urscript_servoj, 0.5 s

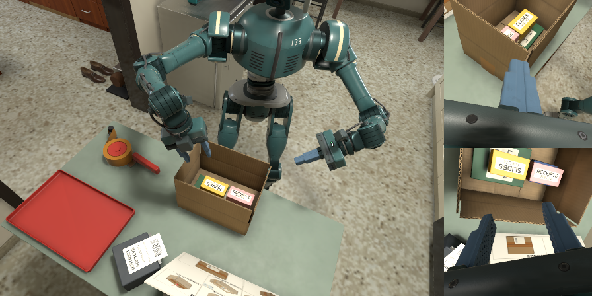R joints 90 40 -66 69 99 -105 25, 548 -241 294, -3 32 -95, -13 94 32, 54. L joints 51 34 -35 96 -85 76 -39, 507 68 247, 10 -84 -54, -99 -12 0, 0. Torso joints 476. Base. Camera 989 -185 893, -62 2 -79, -5 100 6
servoj([1.5692, 0.7055, -1.1448, 1.2088, 1.7243, -1.8307, 0.4409]) # right
rq_move(130) # right
servoj([0.8942, 0.5903, -0.6065, 1.6835, -1.4763, 1.3184, -0.6874]) # left
rq_move(255) # left
set_torso([0.476])
set_base([0.000, 0.000, 0.0000])

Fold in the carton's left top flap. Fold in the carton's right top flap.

servoj([1.5693, 0.7045, -1.1453, 1.2067, 1.7241, -1.8315, 0.4394]) # right
set_base([0.047, 0.077, -0.1902])
